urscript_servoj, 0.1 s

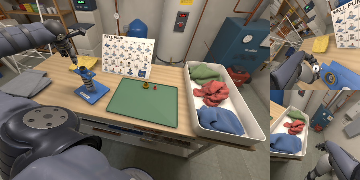R joints -21 123 22 116 89 -47 49, 516 -325 274, 0 0 -100, 100 0 0, 96, tips 15 -12 123, 21 106 124, 4 106 125, -13 107 122, -28 104 102. L joints 55 112 -55 107 68 -73 70, 351 654 244, -1 -1 -100, -41 -91 1, 21, tips 15 -29 124, 24 -64 126, 6 -64 125, -10 -43 56, -22 -42 51. Torso joints 714. Base. Head 36 47. Camera 114 47 585, 55 40 -73, 59 -81 0
servoj([-0.3652, 2.1487, 0.3777, 2.0268, 1.5542, -0.8120, 0.8568]) # right
rq_move(0) # right
set_thumb([0.015, -0.012, 0.123]) # right
set_index([0.021, 0.106, 0.124]) # right
set_middle([0.004, 0.106, 0.125]) # right
set_ring([-0.013, 0.107, 0.122]) # right
set_little([-0.028, 0.104, 0.102]) # right
servoj([0.9567, 1.9586, -0.9640, 1.8633, 1.1953, -1.2798, 1.2174]) # left
rq_move(200) # left
set_thumb([0.015, -0.029, 0.124]) # left
set_index([0.024, -0.064, 0.126]) # left
set_middle([0.006, -0.064, 0.125]) # left
set_ring([-0.010, -0.043, 0.056]) # left
set_little([-0.022, -0.042, 0.051]) # left
set_torso([0.714])
set_base([0.000, 0.000, 0.0000])
set_head([0.6273, 0.8216])

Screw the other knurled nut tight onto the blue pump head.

servoj([-0.3667, 2.1498, 0.3781, 2.0256, 1.5541, -0.8113, 0.8568]) # right
servoj([0.9584, 1.9799, -1.0039, 1.8389, 1.2017, -1.2312, 1.1977]) # left
rq_move(240) # left
set_thumb([0.016, -0.042, 0.120]) # left
set_index([0.023, -0.057, 0.124]) # left
set_middle([0.005, -0.058, 0.123]) # left
set_ring([-0.010, -0.042, 0.057]) # left
set_base([0.000, 0.000, 0.0002])
set_head([0.6256, 0.8216])
